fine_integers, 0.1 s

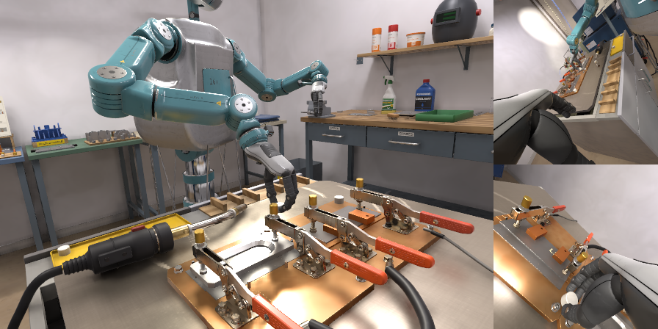R 472 -403 869, -1 1 -100, 87 -49 -1, 16, tips 15 32 124, 24 63 125, 7 63 125. L 424 285 1004, 4 -17 -98, -24 96 -18, 96, tips 15 12 123, 21 -106 124, 4 -106 125. Base. Camera 670 -1003 1119, -40 88 -24, 92 40 -6
47245,-40251,86918,-27016,-15849,31,1630,1469,3186,12377,2353,6292,12488,650,6340,12475,42399,28452,100381,-3751,30867,-2734,9600,1514,1196,12310,2119,-10564,12425,411,-10617,12530,0,0,0

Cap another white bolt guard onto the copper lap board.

47435,-40328,86835,-27069,-15879,-25,176,1567,4180,12078,2345,5814,12351,633,5852,12286,42404,28444,100424,-3750,30863,-2747,9600,1512,1195,12310,2123,-10564,12425,411,-10617,12530,-2,-1,-1
